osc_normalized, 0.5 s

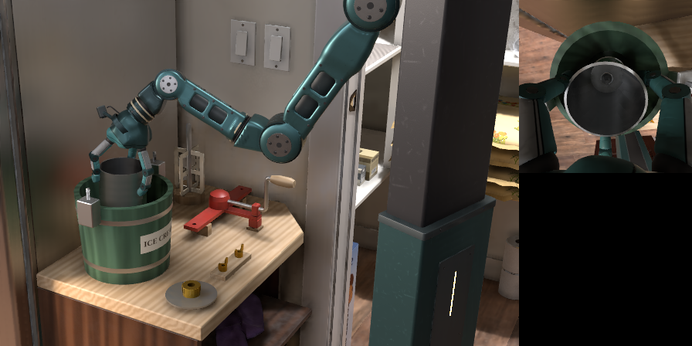R 495 320 220, 22 8 -97, -32 -94 -15, 100, tips 0 -57 152, 50 29 153, -53 30 153. Base. Camera -929 1229 941, 67 -63 -39, -67 -74 2

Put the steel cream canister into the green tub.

[0.005, -0.012, -0.098, -0.015, 0.014, 0.000, -0.15, 0.000, 0.000, 0.000, 0.000, 0.006, 0.000, 0.000, 0.000, 0.000, 0.000, 0.000, 0.000]
